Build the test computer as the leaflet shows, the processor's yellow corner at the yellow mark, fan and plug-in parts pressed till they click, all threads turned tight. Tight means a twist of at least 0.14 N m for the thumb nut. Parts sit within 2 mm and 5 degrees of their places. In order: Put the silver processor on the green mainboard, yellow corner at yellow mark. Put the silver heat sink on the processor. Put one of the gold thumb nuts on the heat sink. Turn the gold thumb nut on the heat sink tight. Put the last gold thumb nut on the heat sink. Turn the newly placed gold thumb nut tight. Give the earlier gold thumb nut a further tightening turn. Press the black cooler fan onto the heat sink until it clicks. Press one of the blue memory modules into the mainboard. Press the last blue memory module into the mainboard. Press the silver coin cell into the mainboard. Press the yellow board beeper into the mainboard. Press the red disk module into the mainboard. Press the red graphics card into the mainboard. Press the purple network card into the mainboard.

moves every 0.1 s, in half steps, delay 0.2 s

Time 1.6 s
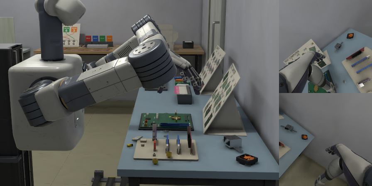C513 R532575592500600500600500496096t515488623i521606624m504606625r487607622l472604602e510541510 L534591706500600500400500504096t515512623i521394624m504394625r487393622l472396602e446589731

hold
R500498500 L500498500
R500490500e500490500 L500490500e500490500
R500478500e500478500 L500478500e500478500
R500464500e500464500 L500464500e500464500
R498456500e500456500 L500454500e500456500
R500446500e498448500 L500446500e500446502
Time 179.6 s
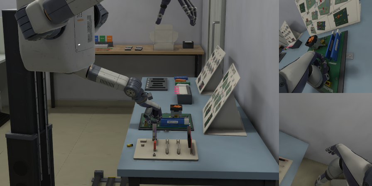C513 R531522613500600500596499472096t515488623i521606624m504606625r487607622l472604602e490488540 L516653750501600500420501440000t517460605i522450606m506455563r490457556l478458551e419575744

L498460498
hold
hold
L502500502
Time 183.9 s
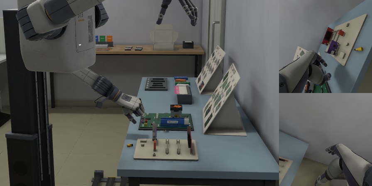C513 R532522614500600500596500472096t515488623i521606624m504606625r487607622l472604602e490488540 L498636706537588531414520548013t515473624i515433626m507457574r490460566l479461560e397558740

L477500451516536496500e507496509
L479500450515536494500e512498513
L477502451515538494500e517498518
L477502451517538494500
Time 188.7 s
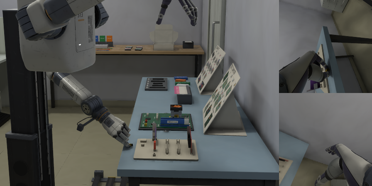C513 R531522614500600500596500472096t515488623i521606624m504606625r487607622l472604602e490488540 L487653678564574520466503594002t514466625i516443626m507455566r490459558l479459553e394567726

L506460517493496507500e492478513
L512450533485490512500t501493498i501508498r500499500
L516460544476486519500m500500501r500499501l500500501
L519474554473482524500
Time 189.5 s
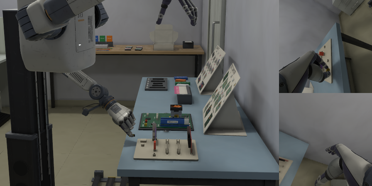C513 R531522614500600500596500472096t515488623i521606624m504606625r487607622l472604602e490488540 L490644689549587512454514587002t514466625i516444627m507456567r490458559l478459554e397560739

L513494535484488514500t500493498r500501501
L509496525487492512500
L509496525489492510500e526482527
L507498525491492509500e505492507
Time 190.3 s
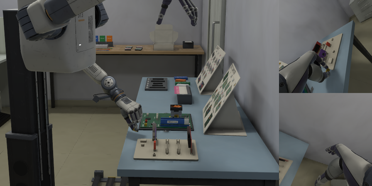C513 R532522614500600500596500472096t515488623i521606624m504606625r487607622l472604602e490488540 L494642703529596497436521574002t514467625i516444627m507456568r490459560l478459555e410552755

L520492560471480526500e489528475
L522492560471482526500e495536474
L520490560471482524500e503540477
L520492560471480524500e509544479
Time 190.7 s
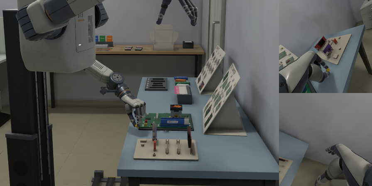C513 R531522614500600500596500472096t515488623i521606624m504606625r487607622l472604602e490488540 L497640713515597482425523562002t514467625i516444627m507456568r490459560l478459555e407555751

L518494560471480526500e515546480
L520494560471480526500e524542487
L520494560471482526500e535526505
L520494562473482526500
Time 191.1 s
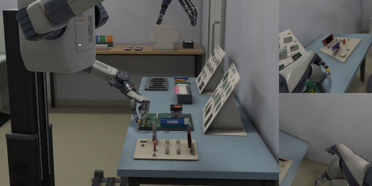C513 R531522614500600500596500472096t515488623i521606624m504606625r487607622l472604602e490488540 L501639724503593464414521547002t514467625i516444627m507456568r490459560l478459555e408563747

L518494560473482526500
L518496560473480526500
L518500558473480524500
L518510556473482524500
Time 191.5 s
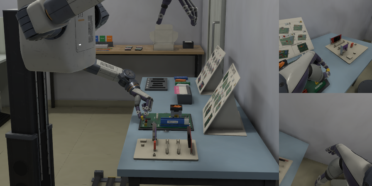C513 R532522614500600500596500472096t515488623i521606624m504606625r487607622l472604602e490488540 L504637735493584447406513533002t514467625i516444627m507456568r490459560l478459555e415567750

L514522547478486519500
L510534531486490514500
L504532516493494507500
L501520506
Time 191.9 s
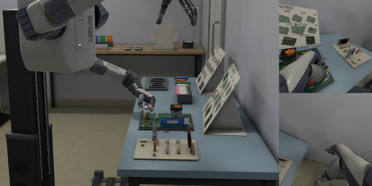C513 R531522614500600500596500472096t515488623i521606624m504606625r487607622l472604602e490488540 L507638745488572431402503520002t514467625i516444627m507456568r490459560l478459555e425569753

hold
hold
hold
hold
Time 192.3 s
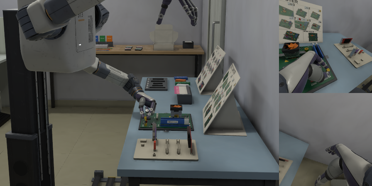C513 R531522614500600500596500472096t515488623i521606624m504606625r487607622l472604602e490488540 L508642747488569429401500517002t514467625i516444627m507456568r490459560l478459555e429571753

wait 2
L502504498499506504500
L504506497497510510500
L508510497498512512500
L508510499498510512500t502493498
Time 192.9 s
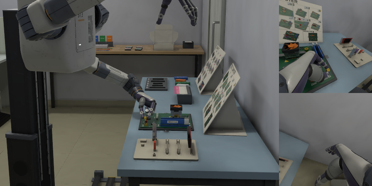C513 R531522614500600500596500472096t515488623i521606624m504606625r487607622l472604602e490488540 L507642746487569429402500518002t514467625i516444627m507456568r490459560l478459555e429571753

L506512497499508510500
L502510500499506506500
L500510500
L500510500
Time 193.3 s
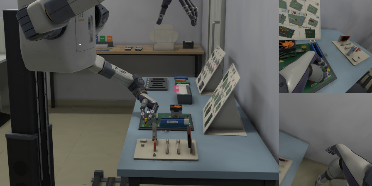C513 R532522614500600500596500472096t515488623i521606624m504606625r487607622l472604602e490488540 L508644746476566429403492525002t514467625i516444627m507456568r490459560l478459555e436571756

hold
hold
L498502500
hold
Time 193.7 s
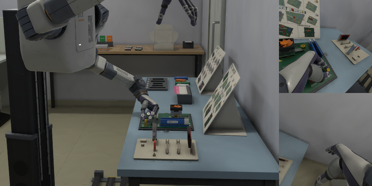C513 R531522614500600500596500472096t515488623i521606624m504606625r487607622l472604602e490488540 L508646746475566429404491526002t515467625i516444627m507456568r490459560l478459555e438572755

hold
L498498500500492502500t500492498i501508497e486492504
L496492501500486502500t500491498i501509497m500500499r499499499l501500499
L496492503500482500500m500499498
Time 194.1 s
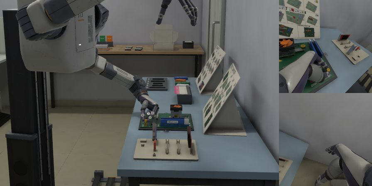C513 R531522614500600500596500472096t515488623i521606624m504606625r487607622l472604602e490488540 L508646746475566429404491526002t515467625i516444627m507456568r490459560l478459555e438572755

L496496503500480498500t501493498i501507498
L498502502m499500500
L498504500500492500500m500500501
L502506500r500500501l500501501
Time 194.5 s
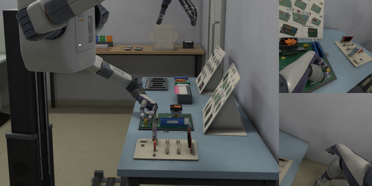C513 R531522614500600500596500472096t515488623i521606624m504606625r487607622l472604602e490488540 L508645746482566427402491516002t514467625i516444626m507456566r490458559l479459554e432571755

L500508500
hold
hold
L500502500
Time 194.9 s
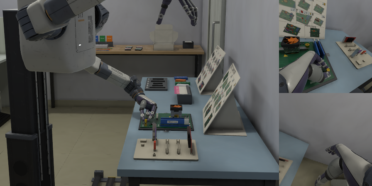C513 R532522614500600500596500472096t515488623i521606624m504606625r487607622l472604602e490488540 L508646746485566426401491513002t514467625i516444626m507456567r490458560l478460555e431571754

hold
hold
Lt502492498i502508497
Lt502491498r500500499l501499499
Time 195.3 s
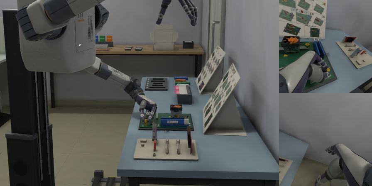C513 R531522614500600500596500472096t515488623i521606624m504606625r487607622l472604602e490488540 L508646746485566426401491513002t514467625i516444626m507456567r490458560l478460555e431571754

Li501509497m500500499r500500498
Lt501492498i500508498
Li500507498r500500499
Li501508497
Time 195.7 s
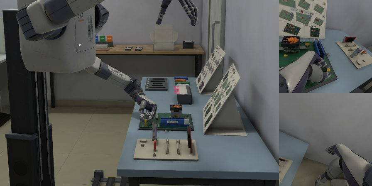C513 R531522614500600500596500472096t515488623i521606624m504606625r487607622l472604602e490488540 L508646746485566426401491513002t514467625i517444626m507456567r490458560l479459554e431571754

L500500500500504500500t502491498i502509497
L502494500500510500500l500500499
L504492497500520500500m500500499
L506492497500528500500t502493499i501507498
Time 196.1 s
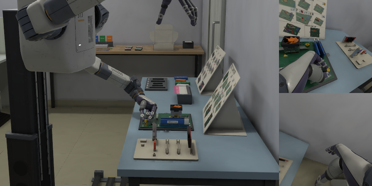C513 R531522614500600500596500472096t515488623i521606624m504606625r487607622l472604602e490488540 L508646746484566426401491513002t514467625i516444626m507456566r490458559l479459554e432571754

L506498497500532500500t501493498m500500501r500500501l500500501
L506498499500530500500
L502502500500522500500
L500504500500512500500
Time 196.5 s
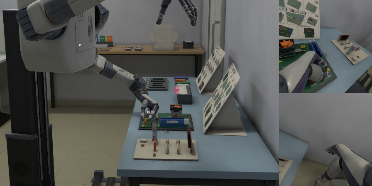C513 R531522614500600500596500472096t515488623i521606624m504606625r487607622l472604602e490488540 L508645746473566430405491529002t515467625i517444626m507456566r490458559l478459553e438571757

L500506498500506500500
L500506498
L500506500
L500506500
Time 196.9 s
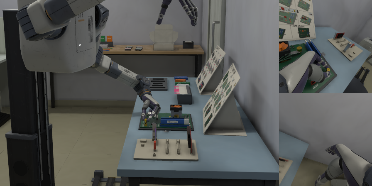C513 R532522614500600500596500472096t515488623i521606624m504606625r487607622l472604602e490488540 L508645746465566433408491539002t515467625i517444626m507456567r490458560l478459554e443571757

hold
hold
hold
hold
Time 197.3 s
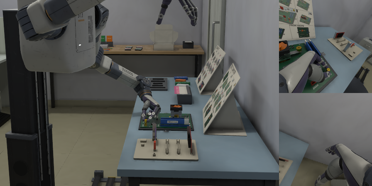C513 R532522614500600500596500472096t515488623i521606624m504606625r487607622l472604602e490488540 L509646746465566433408491539002t515467625i517444626m507456567r490458560l478459554e444572757

hold
Lt500492498i501508497
Lt500491498i501509497
Lm500500499r500500499l501500499
hold
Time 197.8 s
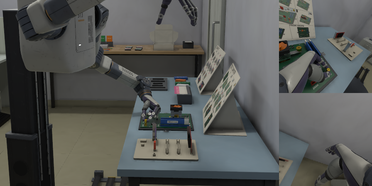C513 R531522614500600500596500472096t515488623i521606624m504606625r487607622l472604602e490488540 L509646746465566433408491539002t515467625i517444626m507456567r490458560l478459554e444572757

hold
L498496500500494502500m500500499
L498490500500488502500
L496484501500482500500i501508498
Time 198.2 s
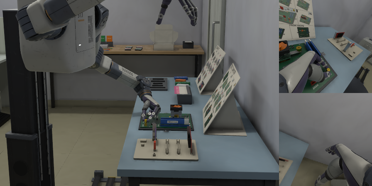C513 R531522614500600500596500472096t515488623i521606624m504606625r487607622l472604602e490488540 L509646746465566433408491539002t515467625i516444626m507456566r490458559l479459553e444572757

L498482500500482498500t501493498i501507498m500500501
L498486500500486498500r500500501l500500501e472488502
L500490500500490500500m500500502
hold
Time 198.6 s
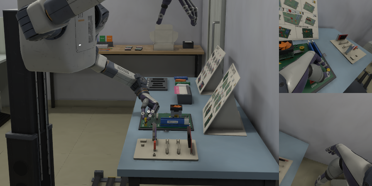C513 R531522614500600500596500472096t515488623i521606624m504606625r487607622l472604602e490488540 L508643746473566430405491529002t515467625i516444627m507456566r490458559l479459553e438570757

L500498502
hold
hold
hold
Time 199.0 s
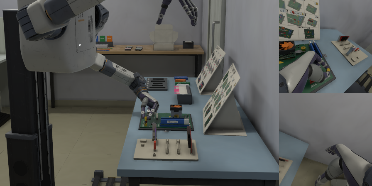C513 R532522614500600500596500472096t515488623i521606624m504606625r487607622l472604602e490488540 L508642746475566429404491526002t514467625i516444626m507456568r490458560l478459554e436569757

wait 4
L502508498498502502500
L502514498499506504500
L502518500
L502514502501502504500
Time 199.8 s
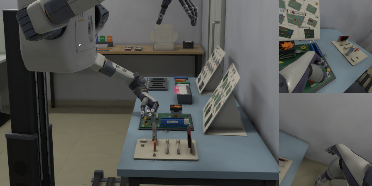C513 R531522614500600500596500472096t515488623i521606624m504606625r487607622l472604602e490488540 L508643746474565429404491526002t514467625i516444626m507456568r490458560l478459554e436569757

L500512500500500502500
L500508500
hold
hold
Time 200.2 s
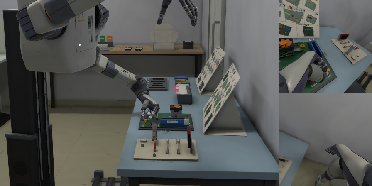C513 R532522614500600500596500472096t515488623i521606624m504606625r487607622l472604602e490488540 L508645746471564429405488528002t514467625i516444626m507456568r490458560l478459554e439570757

hold
hold
hold
L498496500500492500500
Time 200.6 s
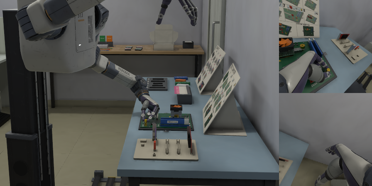C513 R531522614500600500596500472096t515488623i521606624m504606625r487607622l472604602e490488540 L508646746471565429405488529002t515467625i516444626m507456568r490458560l478459554e440571757

L496492501500484500500
L494492501500472500500
L494494503500464500500
L492498503500462500500
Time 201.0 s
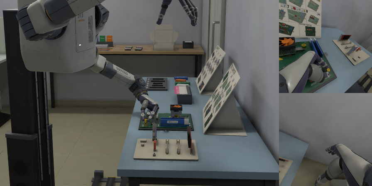C513 R532522614500600500596500472096t515488623i521606624m504606625r487607622l472604602e490488540 L508645746476565428403488522002t514467625i516444626m507456568r490458560l478459554e437570757

L494500503500468500500
L496502501500478500500
L500504500500488500500
L500508500
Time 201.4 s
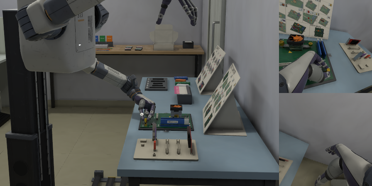C513 R531522614500600500596500472096t515488623i521606624m504606625r487607622l472604602e490488540 L508645746492565424401488500002t514467625i516444626m507456568r490458560l478459554e427570753

L500510500
hold
L498508500500500500500
hold
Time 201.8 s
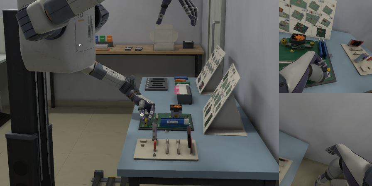C513 R531522614500600500596500472096t515488623i521606624m504606625r487607622l472604602e490488540 L508645746495565424401488496002t516467625i516444626m507456568r490458560l478459554e425571752

Lt498492498i501509497
Lm500500499
Lt497491498i501510497r500500499l500500499
Lm500500498
hold
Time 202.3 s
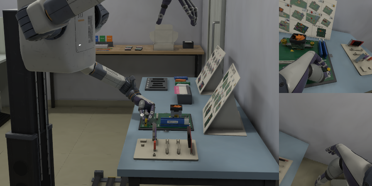C513 R531522614500600500596500472096t515488623i521606624m504606625r487607622l472604602e490488540 L508645747496565424401489496002t517466625i516444626m507456567r490458560l478459554e425571751

Lr500499499
L498506498
hold
L498502498500504500500
